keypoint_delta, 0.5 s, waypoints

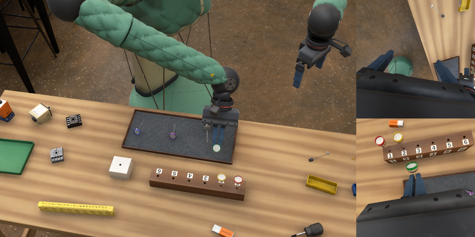R 86 1075 768, -12 83 -55, -99 -4 15, 5. L 378 931 933, 0 100 0, -72 0 -69, 110. Camera 1165, -3 77 63, 100 3 0

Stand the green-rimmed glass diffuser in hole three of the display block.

R476541461489401417480402421 L500500500500500500500500500
